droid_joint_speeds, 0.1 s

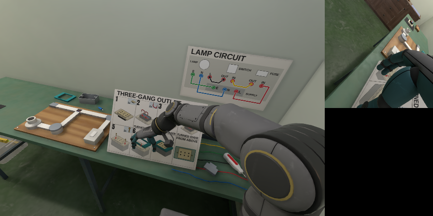R joints -48 6 -12 116 46 47 -87, 318 305 130, 0 0 -100, -6 100 0, 68, tips 12 -1 104, 17 79 105, 3 79 106. Torso joints 492. Base. Camera -44 178 600, 80 15 -58, 24 -97 8

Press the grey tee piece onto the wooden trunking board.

[0.00, 0.00, 0.00, 0.00, 0.00, 0.00, 0.00, 0.16, 0.000, 0.000, 0.000, 0.000, 0.000, 0.000, 0.000, 0.000, 0.000, 0.000, -0.021, -0.124, -0.01]
